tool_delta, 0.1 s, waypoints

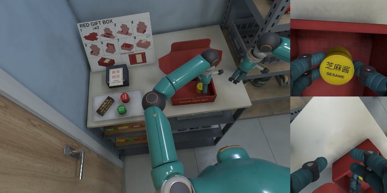R 334 784 509, -18 98 6, -56 -5 -83, 32, tips 0 -25 145, 12 24 147, -12 24 147. L 190 872 510, 0 100 0, 5 0 -100, 35, tips 0 26 145, 12 -26 146, -12 -27 146. Base. Camera 929, -10 87 47, 99 12 0

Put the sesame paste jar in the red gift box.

R501500500500500500501t500500500i500500500m500500500 L500500514500500500487t500498500i500501500m500501500 B500500500
